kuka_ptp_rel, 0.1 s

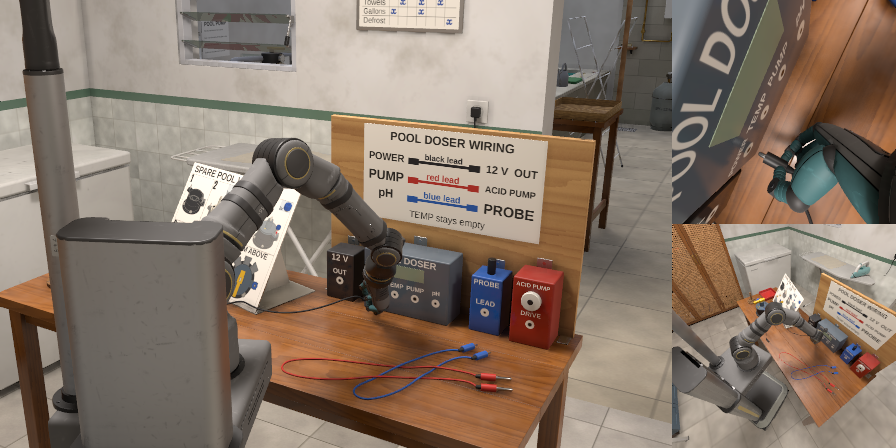R joints 33 45 -14 94 -122 -44 -130, 501 -250 44, 72 55 -41, -21 -40 -89, 1, tips 15 29 90, 15 49 91, 5 37 53. Torso joints 577. Base. Camera -1040 -353 725, 95 10 -31, 11 -99 0

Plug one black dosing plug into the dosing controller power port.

PTP_REL {A1 -0.33, A2 0.60, A3 -0.15, A4 -1.25, A5 -0.28, A6 -0.32, A7 0.91}
GRIP(0.3)
